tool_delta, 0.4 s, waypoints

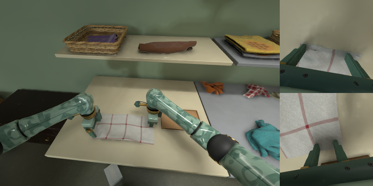R 66 572 323, 0 100 0, 9 0 100, 36. L -241 572 296, 1 100 0, 2 0 100, 102. Base. Head 6 46. Camera 1406, 0 72 70, 100 0 0

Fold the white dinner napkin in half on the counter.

R502495473499500503505 L498502472499501504497 B500500500
